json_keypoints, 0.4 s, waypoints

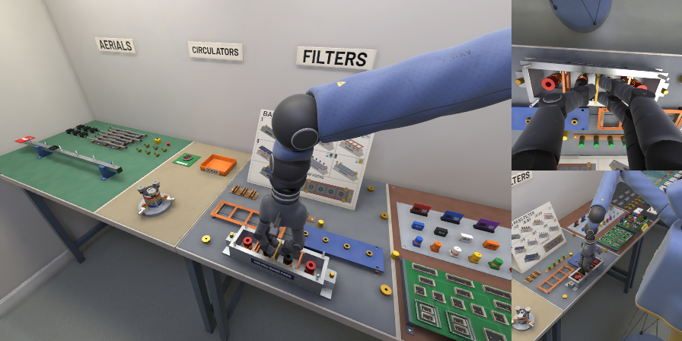R 512 92 76, 0 3 -100, 9 100 3, 0, tips 0 -11 177, 15 11 178, -15 10 179. Camera 140 26 577, 78 27 -57, 32 -95 0
{"arm": {"points": [511.8, 87.7, 195.6, 510.9, 81.8, 75.3, 512.6, 101.7, 76.0], "thumb": [0.0, -11.3, 176.8], "index": [15.2, 11.2, 177.6], "middle": [-15.2, 10.1, 178.8]}}

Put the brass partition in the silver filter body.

{"arm": {"points": [511.6, 87.5, 195.6, 510.3, 77.8, 75.2, 512.8, 105.6, 76.1], "thumb": [0.0, -16.2, 177.1], "index": [15.2, 15.8, 177.8], "middle": [-15.2, 14.8, 179.0]}}
